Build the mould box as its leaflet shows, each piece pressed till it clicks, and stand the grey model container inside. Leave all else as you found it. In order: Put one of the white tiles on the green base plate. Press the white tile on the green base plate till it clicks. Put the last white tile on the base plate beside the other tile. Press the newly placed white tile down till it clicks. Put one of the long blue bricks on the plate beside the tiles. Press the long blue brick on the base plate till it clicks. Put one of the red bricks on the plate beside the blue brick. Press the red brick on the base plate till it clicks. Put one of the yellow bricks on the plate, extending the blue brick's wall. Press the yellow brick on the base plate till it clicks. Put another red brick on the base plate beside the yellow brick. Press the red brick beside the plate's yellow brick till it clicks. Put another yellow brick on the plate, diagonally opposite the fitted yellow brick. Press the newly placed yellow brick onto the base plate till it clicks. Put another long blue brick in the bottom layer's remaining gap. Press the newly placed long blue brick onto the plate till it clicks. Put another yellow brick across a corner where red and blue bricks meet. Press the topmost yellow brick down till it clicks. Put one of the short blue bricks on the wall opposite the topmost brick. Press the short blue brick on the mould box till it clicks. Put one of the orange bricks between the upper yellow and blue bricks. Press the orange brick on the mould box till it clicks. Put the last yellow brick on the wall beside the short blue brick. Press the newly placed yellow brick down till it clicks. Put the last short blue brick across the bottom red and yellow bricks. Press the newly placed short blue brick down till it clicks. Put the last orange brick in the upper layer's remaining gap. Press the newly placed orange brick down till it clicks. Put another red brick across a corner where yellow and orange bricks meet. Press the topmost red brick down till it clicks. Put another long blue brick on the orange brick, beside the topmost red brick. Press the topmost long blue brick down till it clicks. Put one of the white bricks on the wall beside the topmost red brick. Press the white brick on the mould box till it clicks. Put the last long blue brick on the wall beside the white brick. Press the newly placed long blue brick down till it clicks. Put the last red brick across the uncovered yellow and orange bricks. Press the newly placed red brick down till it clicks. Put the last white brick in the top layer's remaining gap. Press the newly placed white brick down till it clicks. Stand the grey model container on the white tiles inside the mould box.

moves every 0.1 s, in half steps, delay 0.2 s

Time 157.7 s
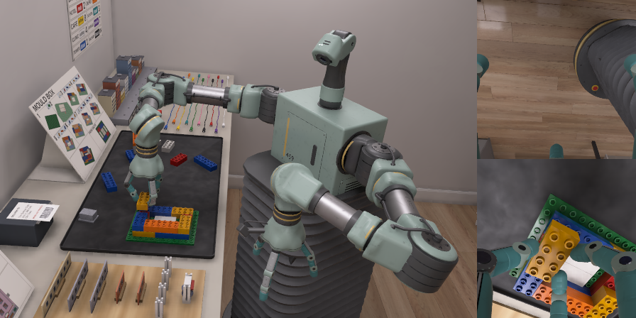C529 R445692530497600500600503497034t500471647i518514645m482514645e447632601 L535678445500600500445500583142t500582647i571459647m429459647e593632408

R500526500
R501522498t500511496i501493499m500492498
R501516498
R502512501
R502508501
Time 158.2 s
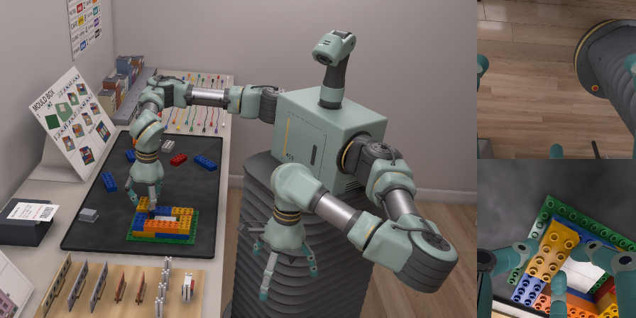C529 R445696530497600500600503495034t500471647i519513645m481514645e447635600 L535678445500600500445500583142t500582647i571459647m429459647e593632408

R502506501t500506499i501497500m500496500
Rt500501500i500501500m500500501
Rt500498500i501501500m499501500
Rt500497500i503501500m497501500
Rt500496500i504501500m495501500
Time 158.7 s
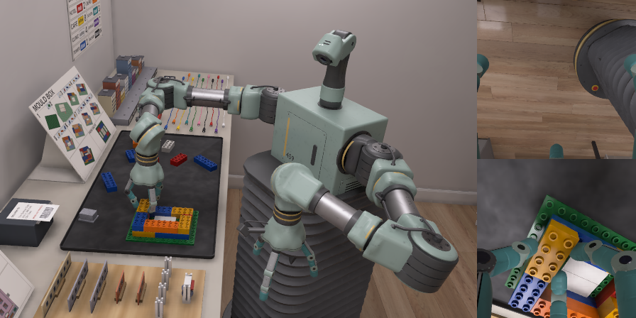C529 R446698530497600500600503495035t500470648i519514645m482515645e447636600 L535678445500600500445500583142t500582647i571459647m429459647e593632408

Rt500495500i508503501m491503501
Rt500498499i507503501m490502501
Ri506502501
Ri504501501
hold
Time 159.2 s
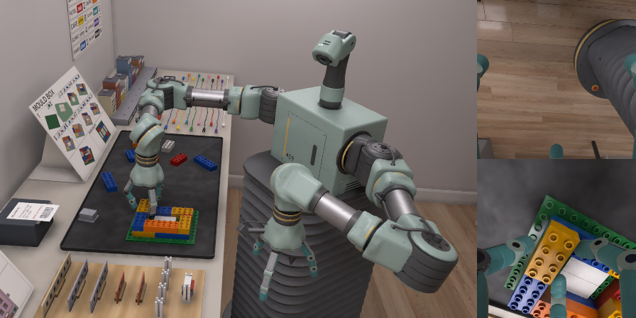C529 R445698530497600500600503495050t500465647i526517646m473517646e447636600 L535678445500600500445500583142t500582647i571459647m429459647e593632408

hold
Rm500500501
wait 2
R502484501
R501470503t500504500i497498500m504497500
R499462502499500502500t500512500i490494500m511493500
R496466503t500512500
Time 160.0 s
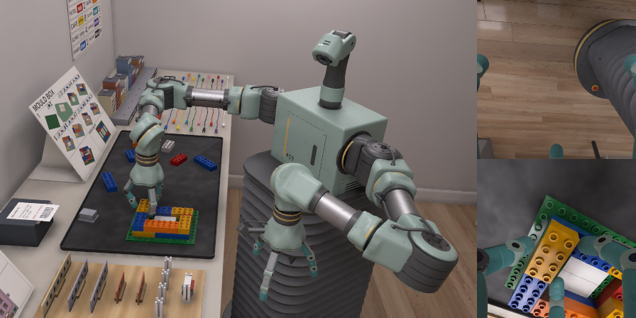C529 R445697530497600500600503495051t500466647i529517646m471517647e447635600 L535678445500600500445500583142t500582647i571459647m429459647e593632408

R489476503500496504500t500503499i496498499m504497498
R482486504501494507500t500506498i492495497m509495496
R479496505501494507500t500501500i499499500m502499500
R480502503501496507500t500505499i495497499m506497499
R487510502t500506498i493496497m507496497
